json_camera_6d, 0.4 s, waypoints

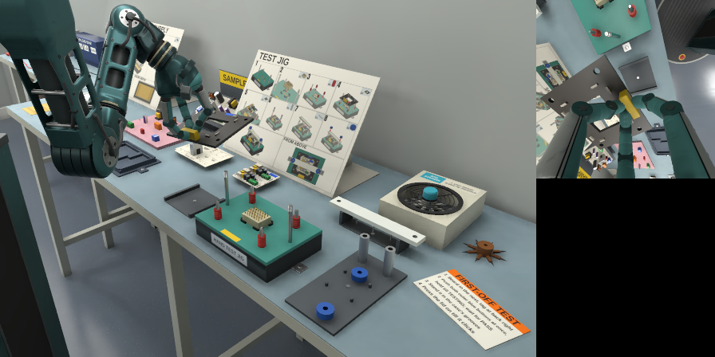R -164 -107 1013, 17 80 57, -97 5 22, 8, tips 0 -9 148, 16 9 152, -8 5 149. Base. Camera 567, -1 -89 -46
{"arm": {"position": [-0.164, -0.107, 1.013], "rotation": [-0.153, 0.592, -0.792, -0.974, 0.045, 0.223], "gripper": 0.008, "thumb": [0.000, -0.009, 0.148], "index": [0.016, 0.009, 0.152], "middle": [-0.008, 0.005, 0.149]}, "base": [0.000, 0.000, 0.000]}

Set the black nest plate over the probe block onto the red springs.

{"arm": {"position": [-0.094, -0.129, 0.923], "rotation": [-0.176, 0.560, -0.810, -0.949, 0.122, 0.291], "gripper": 0.005, "thumb": [0.000, 0.003, 0.140], "index": [-0.013, -0.008, 0.132], "middle": [0.012, -0.007, 0.133]}, "base": [0.000, 0.000, 0.001]}
